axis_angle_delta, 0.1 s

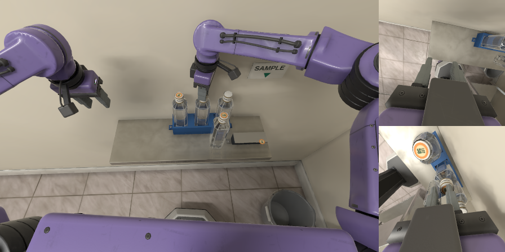R 536 -24 242, 0 1 -100, 97 -26 0, 21. L 433 294 303, 21 2 -98, 8 -100 0, 44. Base. Head 3 59. Camera 118 4 705, 52 3 -85, 5 -100 0

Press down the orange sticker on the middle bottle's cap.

right position: 0.0 0.0 -0.4; rotation: -0.17 0.92 0.35 0.2; gripper: 2.1
left position: 0.0 0.0 0.0
base: 0.0 0.0 0.0
head: -0.1 0.0
